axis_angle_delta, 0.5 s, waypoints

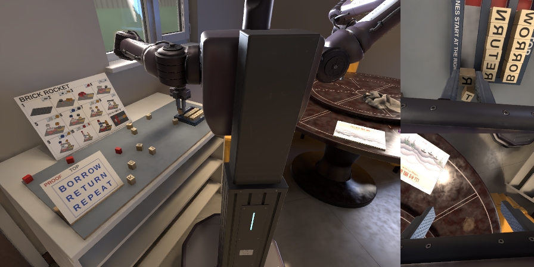R 399 -467 279, 0 0 -100, 0 100 0, 110. L 515 247 74, 0 0 -100, -58 -81 0, 25. Base. Camera -552 161 582, 84 -2 -53, -3 -100 -1

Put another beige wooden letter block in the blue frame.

right position: 0.0 0.0 0.0; rotation: -0.99 0.16 -0.04 0.1
left position: 0.1 0.0 -1.6; rotation: 0.27 -0.94 -0.21 0.1; gripper: 0.0
base: 0.0 0.0 0.0
